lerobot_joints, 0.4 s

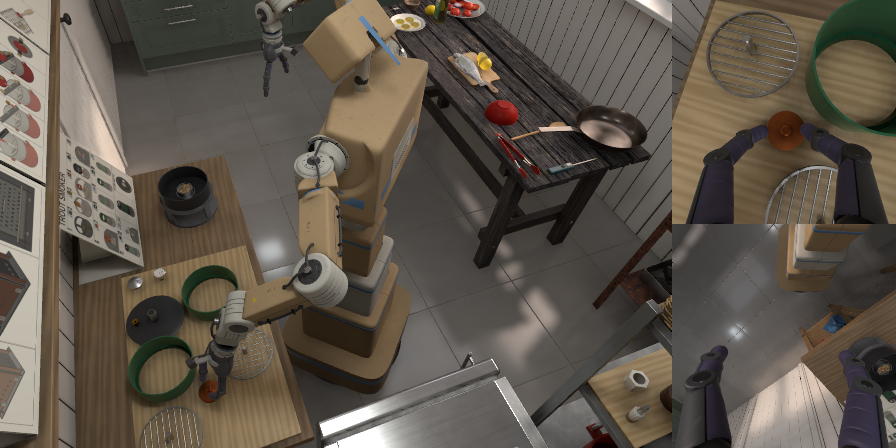R joints 132 18 -107 96 -84 39 74, 370 -174 1237, 0 0 -100, 0 100 0, 126, tips 0 -74 146, 0 74 147. L joints 90 122 -119 100 -38 -20 -149, 126 726 954, 23 39 -89, 85 -52 0, 37, tips 0 27 146, 0 -26 147. Torso joints 626. Base. Camera -332 1029 2148, 24 -60 -77, -92 -39 2
{"right_j1.pos": 132.4, "right_j2.pos": 17.8, "right_j3.pos": -106.6, "right_j4.pos": 95.9, "right_j5.pos": -84.2, "right_j6.pos": 39.4, "right_j7.pos": 74.1, "right_grip.pos": 100, "right_thumb_x.pos": 0.0, "right_thumb_y.pos": -74.4, "right_thumb_z.pos": 146.1, "right_index_x.pos": 0.0, "right_index_y.pos": 73.6, "right_index_z.pos": 146.7, "left_j1.pos": 89.7, "left_j2.pos": 121.6, "left_j3.pos": -118.6, "left_j4.pos": 100.3, "left_j5.pos": -38.4, "left_j6.pos": -20.0, "left_j7.pos": -149.3, "left_grip.pos": 29, "left_thumb_x.pos": 0.0, "left_thumb_y.pos": 27.2, "left_thumb_z.pos": 146.0, "left_index_x.pos": 0.0, "left_index_y.pos": -26.0, "left_index_z.pos": 146.8, "t1.pos": 625.8, "forward.pos": 0.0, "left.pos": 0.0, "turn_left.pos": 0.0}

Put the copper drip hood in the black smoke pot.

{"right_j1.pos": 132.4, "right_j2.pos": 17.8, "right_j3.pos": -106.6, "right_j4.pos": 95.9, "right_j5.pos": -84.2, "right_j6.pos": 39.4, "right_j7.pos": 74.1, "right_grip.pos": 100, "right_thumb_x.pos": 0.0, "right_thumb_y.pos": -74.4, "right_thumb_z.pos": 146.1, "right_index_x.pos": 0.0, "right_index_y.pos": 73.6, "right_index_z.pos": 146.8, "left_j1.pos": 89.7, "left_j2.pos": 121.4, "left_j3.pos": -118.5, "left_j4.pos": 100.6, "left_j5.pos": -38.6, "left_j6.pos": -20.2, "left_j7.pos": -148.9, "left_grip.pos": 30, "left_thumb_x.pos": 0.0, "left_thumb_y.pos": 27.5, "left_thumb_z.pos": 146.0, "left_index_x.pos": 0.0, "left_index_y.pos": -26.5, "left_index_z.pos": 147.0, "t1.pos": 625.8, "forward.pos": -0.1, "left.pos": 0.0, "turn_left.pos": 0.0}
